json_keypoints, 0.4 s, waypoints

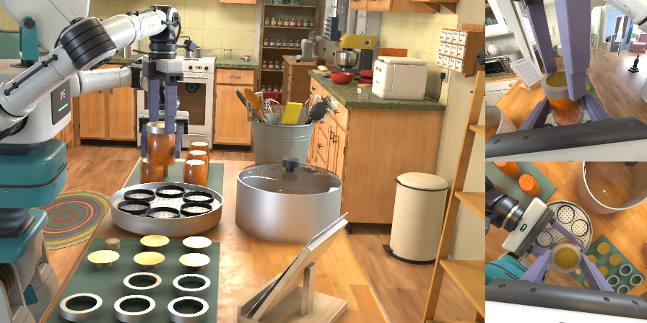R 406 -84 262, 0 0 -100, 52 -85 0, 73. L 406 -105 200, 0 -94 -34, -100 0 1, 72. Camera 496 -1515 561, 8 96 -26, 100 -7 5
{"right": {"points": [406.5, -84.7, 381.8, 382.3, -44.8, 261.9, 430.6, -124.0, 261.7]}, "left": {"points": [405.6, 7.6, 241.1, 360.2, -105.3, 200.1, 451.7, -104.9, 199.6]}}

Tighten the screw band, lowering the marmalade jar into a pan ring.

{"right": {"points": [406.8, -84.5, 381.9, 412.4, -43.3, 261.9, 401.0, -125.4, 261.8]}, "left": {"points": [405.4, 8.1, 242.2, 365.1, -104.9, 201.3, 446.8, -104.4, 201.0]}}
